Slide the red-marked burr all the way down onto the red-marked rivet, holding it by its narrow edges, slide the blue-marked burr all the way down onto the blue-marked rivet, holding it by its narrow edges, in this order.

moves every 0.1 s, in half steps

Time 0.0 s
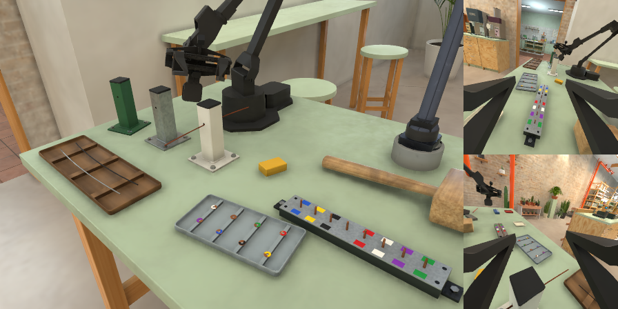C530 R487550422517508402404479482066 L579551326420508559559491580066

R498494499499500502500 L498490499500500503500
R498492499498502503500
R497488500496502505500
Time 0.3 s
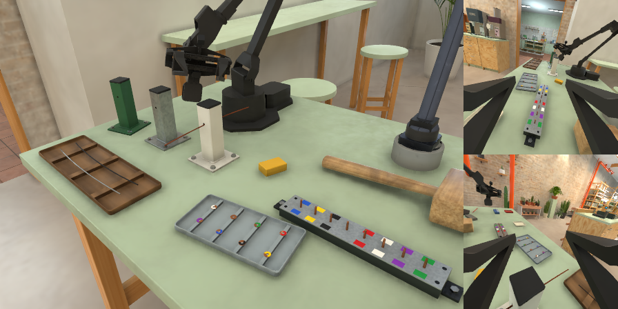C530 R487550422517508402404479482066 L579551326420508559559491580066

R499478502494506511500
R500466503492510519500
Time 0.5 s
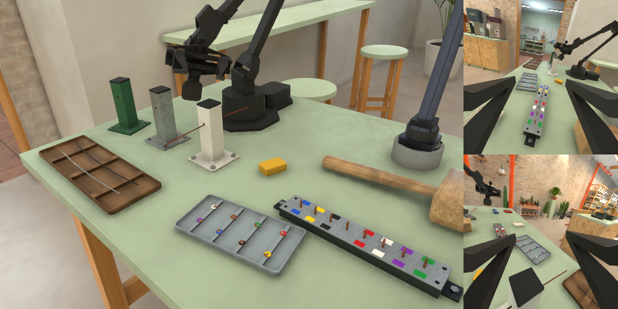C530 R487549422516507402404477482066 L579551326420508559559491580066

R506442499486516530500
R515416494480520538500
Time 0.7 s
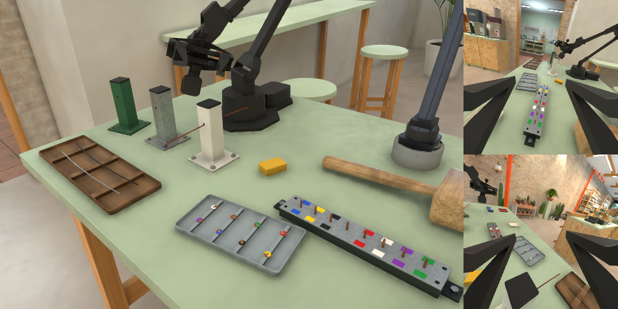C530 R487544422510505401406467488066 L579551326420508559559491580066

R531398474478516531500
R544390448480508509491
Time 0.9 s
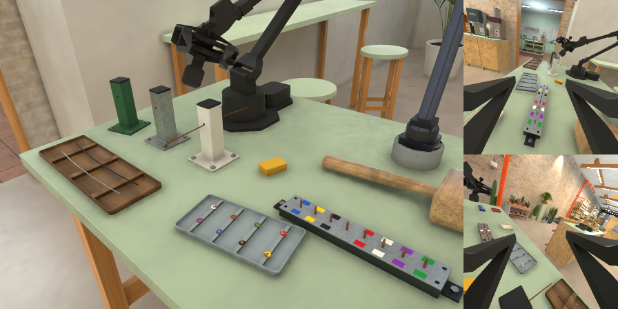C530 R489539421506502400409459493066 L579551326420508559559491580066

R554404418488500486500
R560434395502494466485
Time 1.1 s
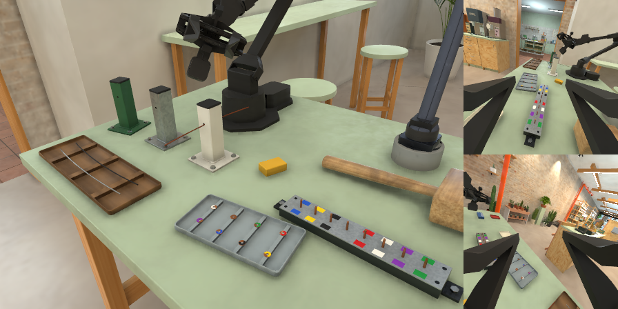C530 R495530413507498400408462495053 L579551326420508559559491580066

R563476382519496456500
R561512375534500453493
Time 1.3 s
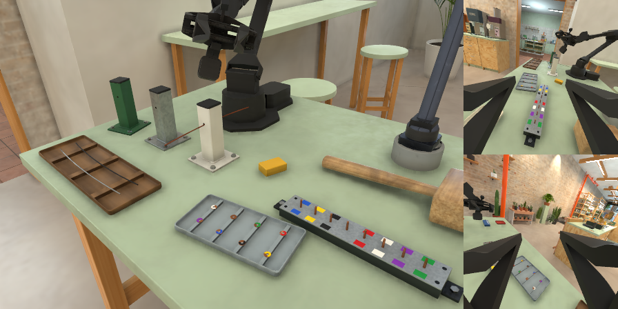C530 R499529406508502400405471491050 L579551326420508559559491580066

R558538378543506458500
R556556384548512462493
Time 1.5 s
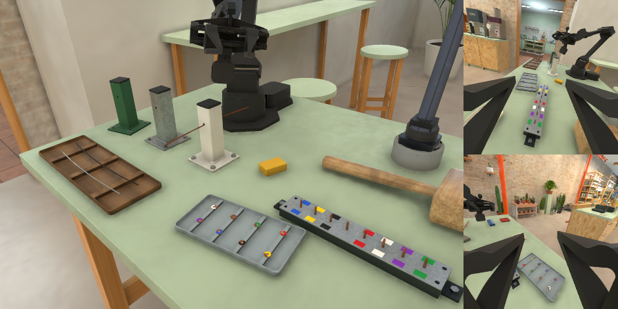C530 R505534394508516402401488490039 L579551326420508559559491580066

R552568393550518468500
R550578402554522474495
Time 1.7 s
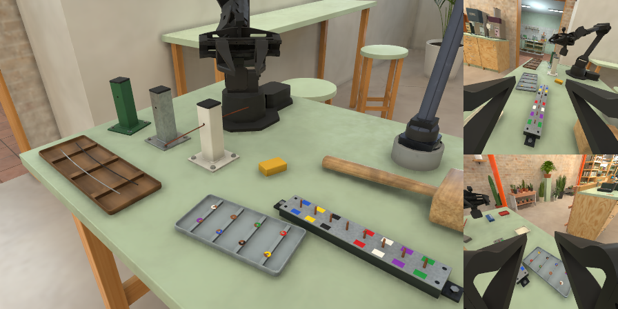C530 R508541385505531405400498494032 L579551326420508559559491580066

R547582412553526478500
R544586418553528481496
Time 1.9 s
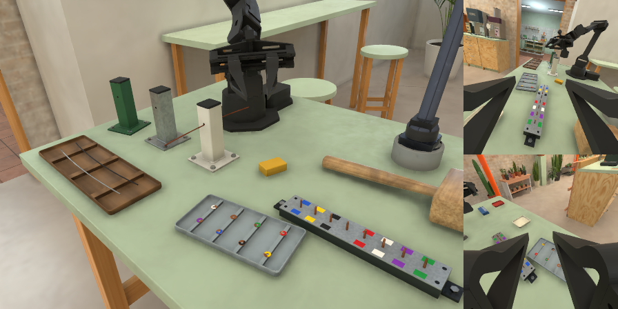C530 R512550379501546411400505501028 L579551326420508559559491580066

R533576429551532484500
R529570441550534486500
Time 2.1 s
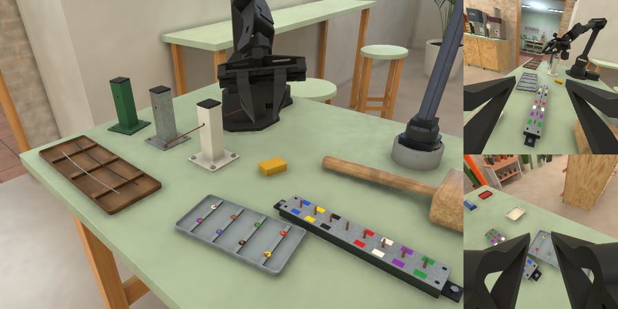C530 R515557373495559419401508511028 L579551326420508559559491580066

R526562454550534486500
R524556463550536486496
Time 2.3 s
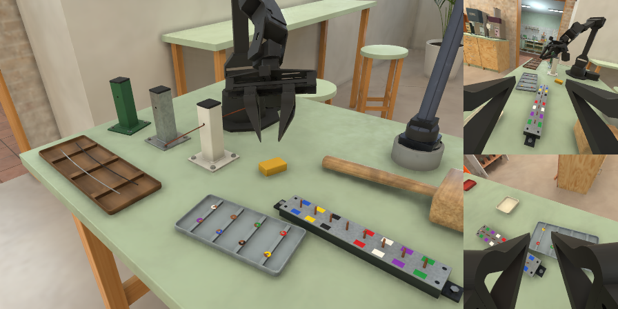C530 R516562370491568427402509520028 L579551326420508559559491580066

R522552469550536488500
R522550472550536488500
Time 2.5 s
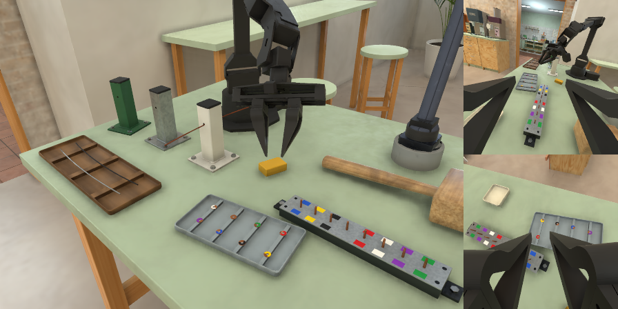C530 R518569368486580442406507534024 L579551326420508559559491580066

R524558473548536487500
R522570472547536489500
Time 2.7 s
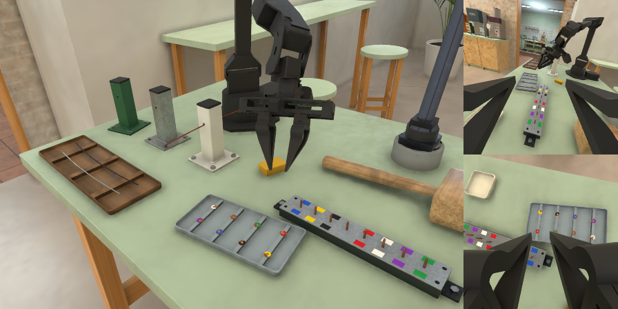C530 R519574366483588456410505544024 L579551326420508559559491580066

R520576475537528491500
R515572478522516495500
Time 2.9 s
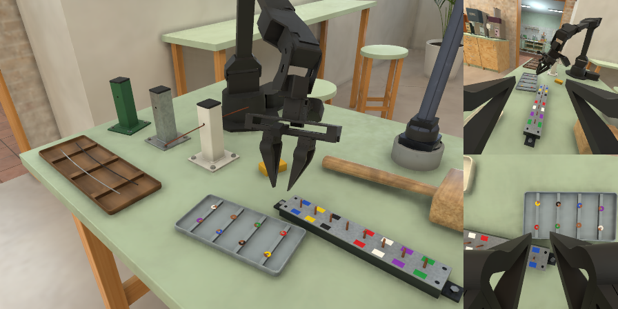C530 R520582365482593469414500552024 L579551326420508559559491580066

R512556481
R508536486
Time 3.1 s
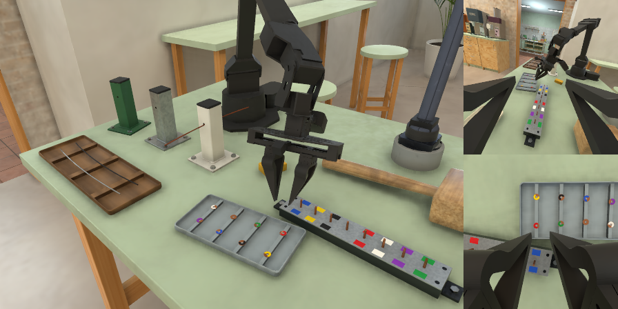C530 R521588364482594472415499553024 L579551326420508559559491580066

R508516486
R506504489
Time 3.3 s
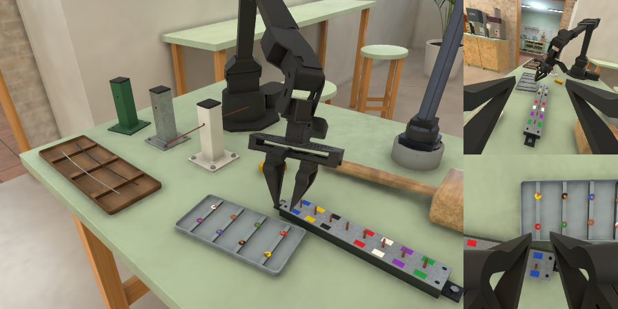C530 R521590363482594472415500553024 L579551326420508559559491580066

hold
hold
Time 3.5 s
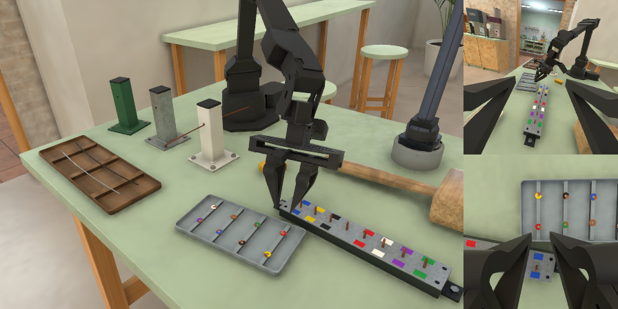C530 R521590363482594471415500553024 L579551326420508559559491580066

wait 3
R498498486499500502500
R495506478498502503500
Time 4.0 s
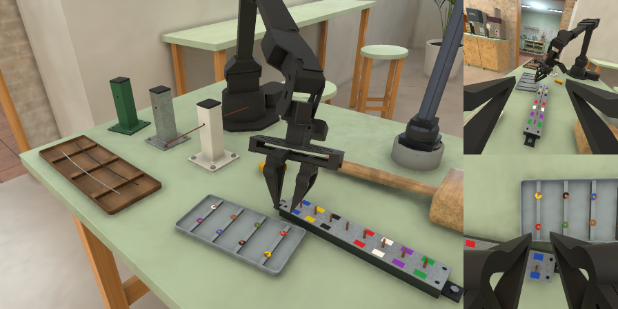C530 R521590363482594471415500553024 L579551326420508559559491580066

R492516471498502503500
R490524467498502503500
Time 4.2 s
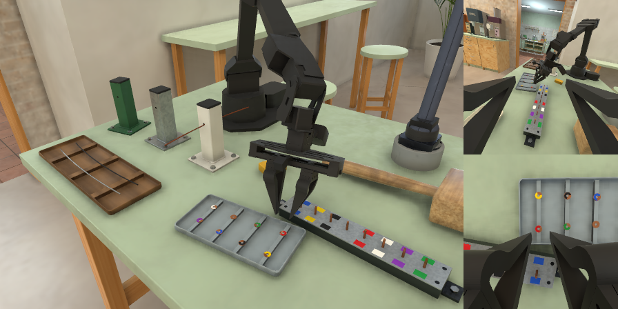C530 R521593362481594473416498553024 L579551326420508559559491580066

R491524470496502502500
R495520473
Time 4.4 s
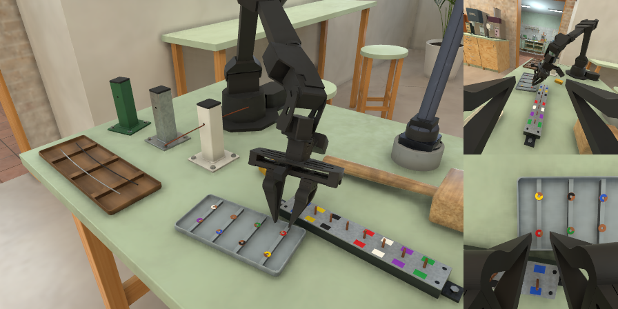C530 R520596360480594474416497554024 L579551326420508559559491580066

R499508479
R501498483493500499500
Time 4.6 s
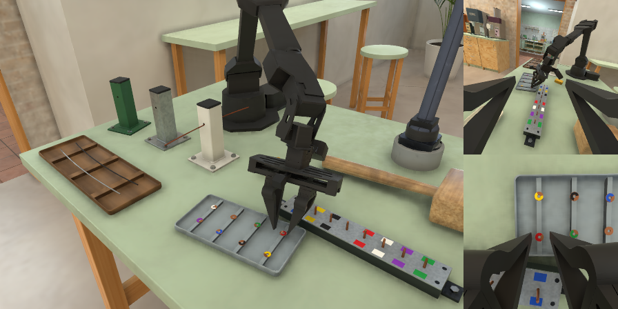C530 R520599359480594474416497554024 L579551326420508559559491580066

hold
R501488486
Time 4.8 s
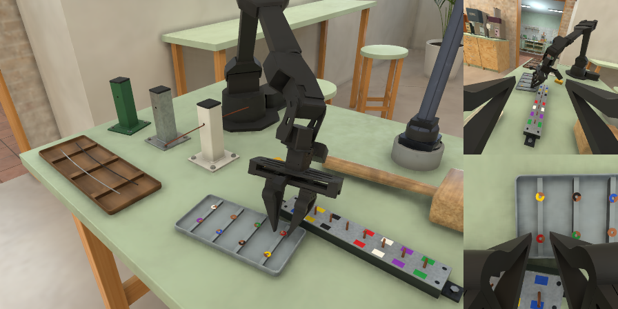C530 R520599359480594473416498554024 L579551326420508559559491580066

hold
hold
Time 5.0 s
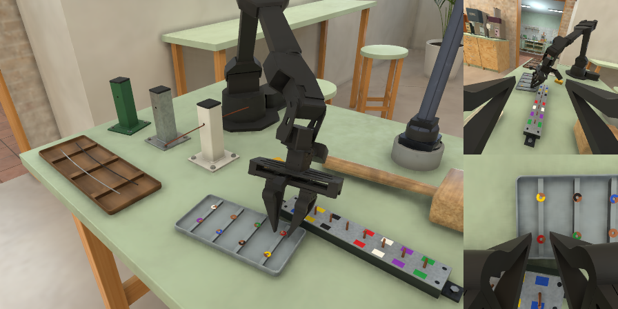C530 R520599359480594472416498554024 L579551326420508559559491580066

hold
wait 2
R501490493497502500500
